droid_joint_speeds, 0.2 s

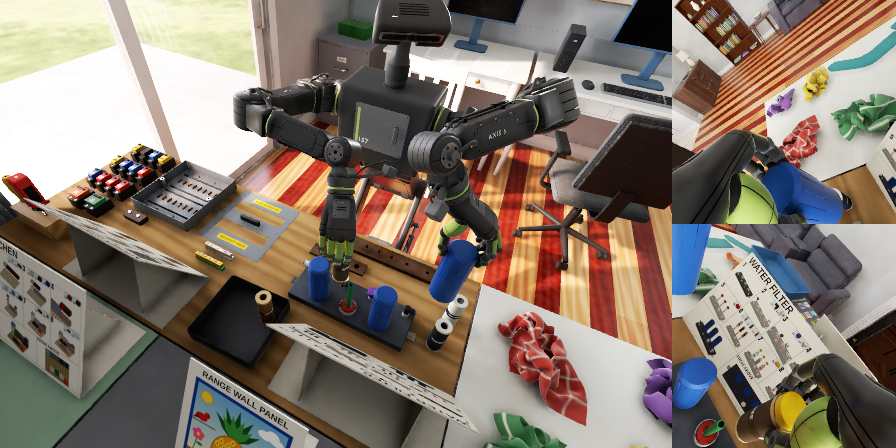R joints 103 11 -90 92 -109 72 -120, 505 86 290, 0 0 -100, 90 43 0, 33, tips 15 23 124, 21 72 125, 3 71 125, -12 65 122, -27 67 109. L joints 139 30 -133 81 105 -110 130, 488 320 400, 0 -1 -100, 18 -98 1, 51, tips 15 -15 124, 21 -81 125, 4 -82 126, -12 -75 122, -28 -77 109. Torso joints 366. Base. Camera 964 266 891, -63 -28 -72, -45 89 5

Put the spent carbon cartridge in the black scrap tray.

[0.02, 0.43, 0.01, 0.04, 0.07, 0.01, -0.19, 0.81, 0.000, 0.000, 0.000, 0.000, 0.000, 0.000, 0.000, 0.000, 0.000, 0.000, 0.000, 0.000, 0.000, 0.000, 0.000, 0.00, 0.01, 0.00, 0.00, 0.00, 0.00, 0.00, 0.62, 0.000, 0.000, 0.000, 0.000, 0.000, 0.000, 0.000, 0.000, 0.000, 0.000, 0.000, 0.000, 0.000, 0.000, 0.000, 0.000, 0.000, 0.000, 0.00]
